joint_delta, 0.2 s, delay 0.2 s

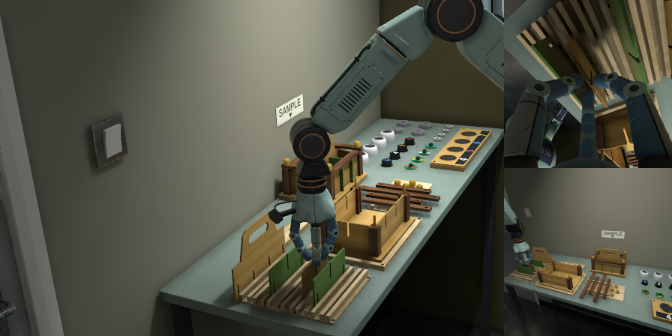R joints -24 32 97 -5 44 93, 462 208 88, 0 0 -100, 40 -92 0, 16, tips 0 -16 147, 14 8 147, -14 8 147. Torso joints 272. Base. Camera 14 1422 772, 40 -85 -35, -91 -40 -8

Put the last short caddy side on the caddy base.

R502517503498479501501t500500500i500500500m500500500
